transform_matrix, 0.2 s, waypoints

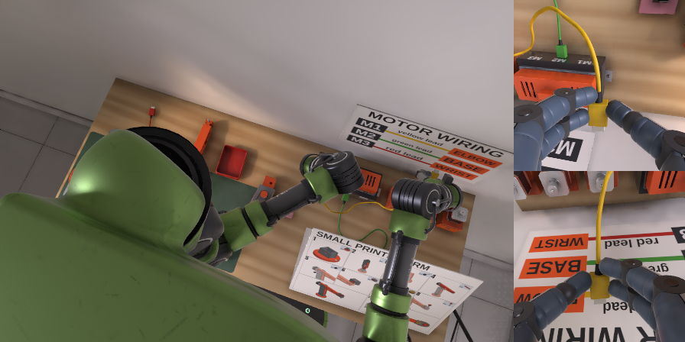R 568 -101 275, 53 13 -84, -32 95 -5, 9, tips 0 -15 144, 12 9 146, -12 14 147. L 431 132 185, 24 -9 -97, -26 95 -15, 10, tips 0 14 144, 12 -10 146, -12 -15 147. Base. Camera 83 68 1285, 21 18 -96, 63 -77 -1
right matrix: -0.788 -0.316 0.529 0.568 -0.292 0.947 0.131 -0.101 -0.542 -0.051 -0.839 0.275; gripper: 0.009; thumb: 0.000 -0.015 0.144; index: 0.012 0.009 0.146; middle: -0.012 0.014 0.147
left matrix: -0.934 -0.261 0.242 0.431 -0.289 0.953 -0.086 0.132 -0.208 -0.150 -0.966 0.185; gripper: 0.010; thumb: 0.000 0.014 0.144; index: 0.012 -0.010 0.146; middle: -0.012 -0.015 0.147
base: 0.000 0.000 0.000

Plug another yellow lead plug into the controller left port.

right matrix: -0.783 -0.307 0.542 0.570 -0.303 0.948 0.099 -0.130 -0.544 -0.086 -0.835 0.251; gripper: 0.000; thumb: 0.000 -0.005 0.141; index: 0.012 0.000 0.143; middle: -0.012 0.004 0.143
left matrix: -0.956 -0.260 0.136 0.421 -0.274 0.957 -0.097 0.097 -0.105 -0.130 -0.986 0.127; gripper: 0.000; thumb: 0.000 0.005 0.141; index: 0.012 -0.003 0.143; middle: -0.012 -0.007 0.144
